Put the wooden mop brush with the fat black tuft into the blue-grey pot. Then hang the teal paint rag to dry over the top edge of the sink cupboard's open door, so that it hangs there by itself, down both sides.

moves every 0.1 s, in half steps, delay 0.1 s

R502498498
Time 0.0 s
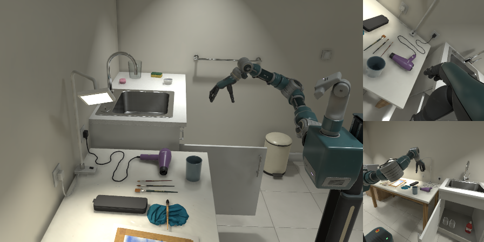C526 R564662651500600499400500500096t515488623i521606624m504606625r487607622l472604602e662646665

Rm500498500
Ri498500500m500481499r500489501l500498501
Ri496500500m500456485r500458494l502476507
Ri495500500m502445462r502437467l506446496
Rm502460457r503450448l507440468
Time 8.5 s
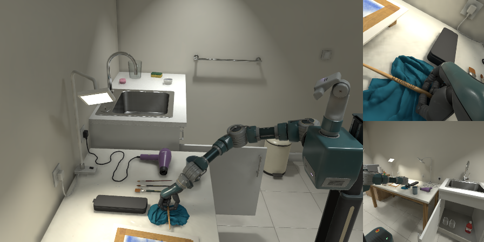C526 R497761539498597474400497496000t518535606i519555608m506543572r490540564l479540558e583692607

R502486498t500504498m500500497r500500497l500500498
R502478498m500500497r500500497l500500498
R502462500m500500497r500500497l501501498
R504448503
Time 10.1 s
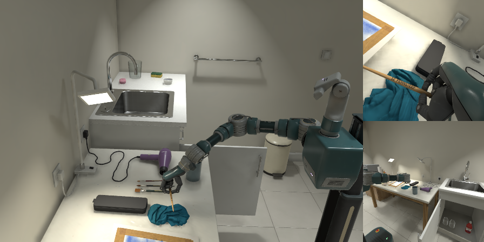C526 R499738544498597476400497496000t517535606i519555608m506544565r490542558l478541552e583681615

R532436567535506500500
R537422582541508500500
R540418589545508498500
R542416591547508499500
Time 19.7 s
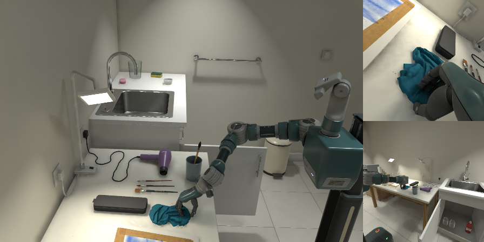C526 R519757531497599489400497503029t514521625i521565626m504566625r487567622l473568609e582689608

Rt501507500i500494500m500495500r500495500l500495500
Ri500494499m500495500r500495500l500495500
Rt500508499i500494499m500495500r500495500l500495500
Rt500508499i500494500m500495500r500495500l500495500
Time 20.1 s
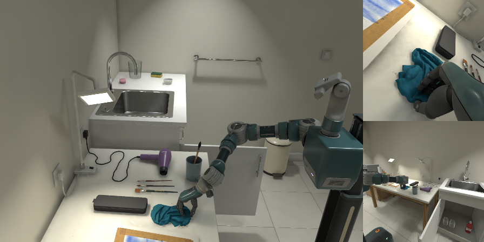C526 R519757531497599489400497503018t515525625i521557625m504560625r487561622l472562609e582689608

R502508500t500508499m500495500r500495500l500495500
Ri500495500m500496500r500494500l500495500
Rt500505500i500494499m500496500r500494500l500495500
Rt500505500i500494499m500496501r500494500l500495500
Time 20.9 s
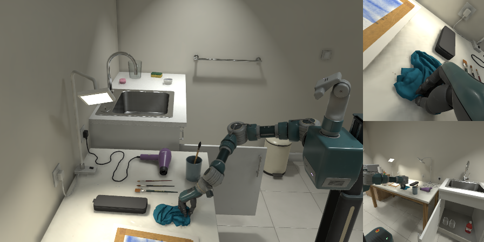C526 R519757531496599489400497503000t515534625i521547625m504547625r487548622l472550609e582689608

Rt500510499
Rt501511496i499496498m500498499
Rt502522492i498490496m501495498
Rt504532486i498485493m501493496
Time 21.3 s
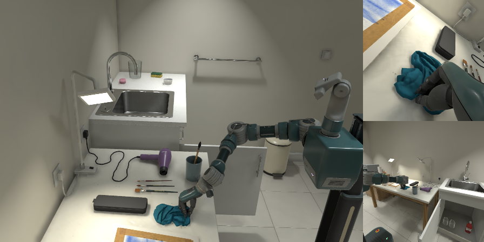C526 R519757531497599489400497503000t514536626i521548625m504547625r487547622l473549609e582689608

Rt504535485i498484493m501493496
R502502500
R498492500
R492470500
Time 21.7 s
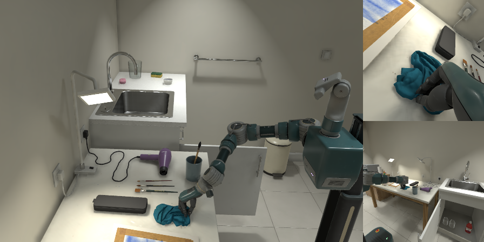C526 R519757531497599489400497503000t514537625i521548625m505547625r487547622l473549609e582689609

R486442499
R482420501
R480410498t503530487i498485493
R478402498t502521492i498490495m499495497
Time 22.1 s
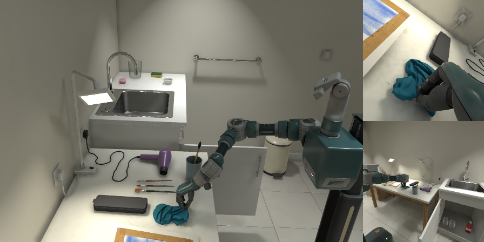C526 R515745532496599489400497503000t515537625i521548625m505547625r487547622l473549609e581684609

R478396498t502518494i499492497m499496498
R480392498
R482390499
R482392499
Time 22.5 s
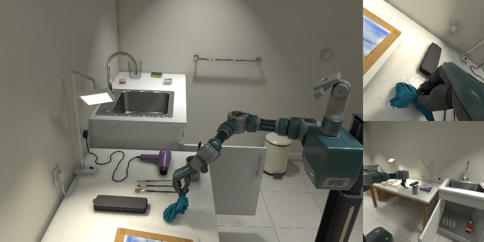C526 R511724532496599489400497503000t514537625i521549625m504547625r487547622l473549609e580674609

R482400499
R486418499
R490442500
R496466499
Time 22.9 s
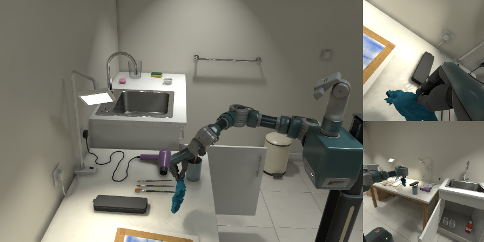C526 R507706532497599490400497503000t514537625i521549625m504547625r487547622l473549609e580664607

R500486498
hold
hold
hold
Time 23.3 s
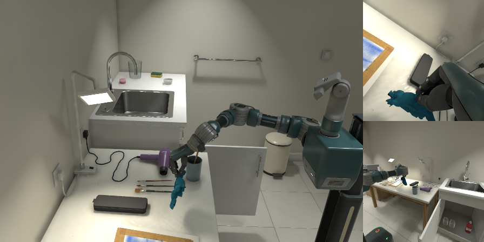C526 R506703532496599490400497503000t514537625i521549625m504547625r487547622l473549609e580662606

hold
hold
hold
hold
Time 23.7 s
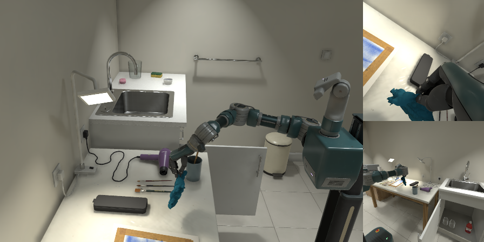C526 R506703532496599490400497503000t514537625i521549625m504547625r487547622l473549609e580662606

hold
hold
hold
R512496510500506500500
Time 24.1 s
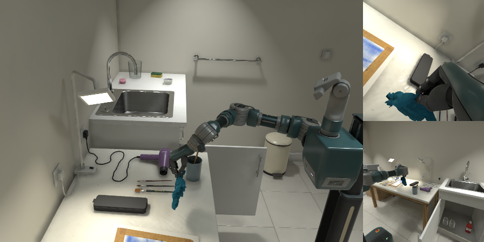C526 R506703532496599490400497503000t514537625i521549625m504547625r487547622l473549609e580662606

R527492528500510500500
R549484556502518502500
R568480580502526502500
R582476595502530502500t502519493i499490496m501495498
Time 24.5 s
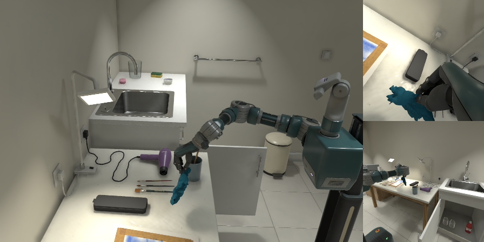C526 R513701540495599490401496512000t514537625i521549625m504547625r487547622l473549609e582661612

R589476600502532500500t503522491i498489495
R590476604502534500500t503525490i498488495m501494497
R590474604502536500500t503527489i498486494m500493496
R590474604502536500500t504530487i499484493m500492496
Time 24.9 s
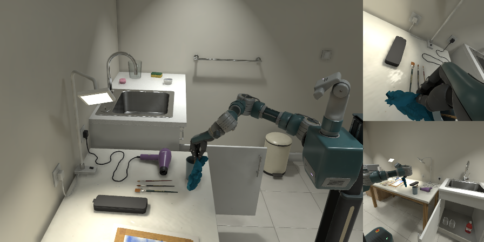C526 R530697561491599492406494534000t514538625i521549625m505547626r487547622l473549609e591658630

R590476604502534500500t504532485i498483492m501492495
R588480604502534500500
R584486607502534500500i498483492
R577502610502534498500
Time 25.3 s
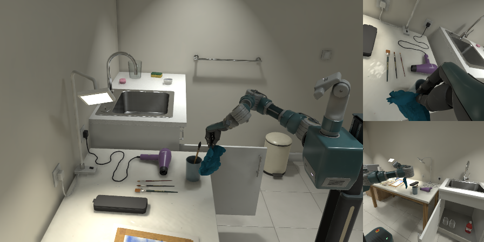C526 R548692583488599495417493555000t515538625i520549625m507548626r487547622l473549609e605657645

R570520613502534498500
R562534615502534500500
R557544617502532500500
R555548618502532500500t502529488i497485493m498492496
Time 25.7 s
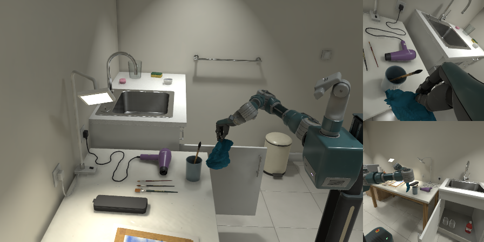C526 R561697606487599499432492573000t516538625i522549625m507548626r487547622l473549609e622661658

R555548618502532500500t501520492i498489495m497494497
R555546618502534500500t501522491i497488495m498493497
R555546616502534500500t501520492i496489495m499494497
R555548616502532500500t501516495i498490496m500496498
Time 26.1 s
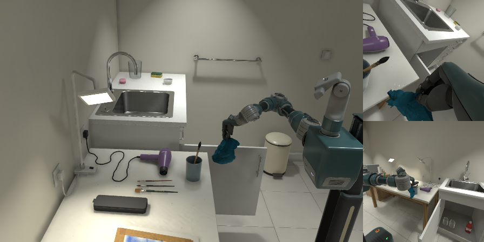C526 R572707631487599503451491587000t515539625i521549625m504547625r487547622l473549609e645667666

R554548616502530502500t502520493i499489496m500495498
R547554608502526502500t502518494i500490496m501496498
R537560596502522500500t502517494i500490496
R522570579502514500500t502519493i499488495
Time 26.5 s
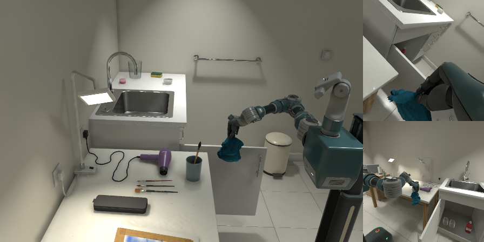C526 R582718654487599505469491595000t515539625i521550626m504547626r487547622l473549609e667670667

R509578569t502522491i498487494m500494496
R503584562502502500500t502525490i498485494
R501584559t503527488i500483493m501493496
R499582557t504529487i500481492m502492496
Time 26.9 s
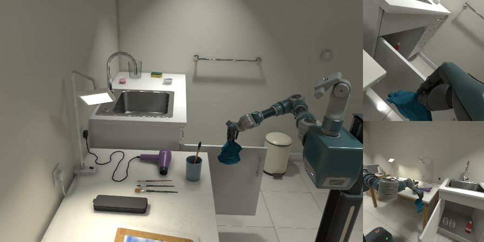C526 R584734668487599507473490596000t515539625i521550626m503547625r487547622l473549609e673669667

R501574559t504531486
R500558565
R501540569
R500524573
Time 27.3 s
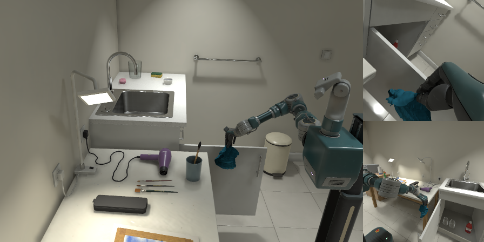C526 R583748681487599507473490596000t514539625i520550625m503547625r487547622l473549609e672668667

R502514578
R499510579
R502510578
R500512575
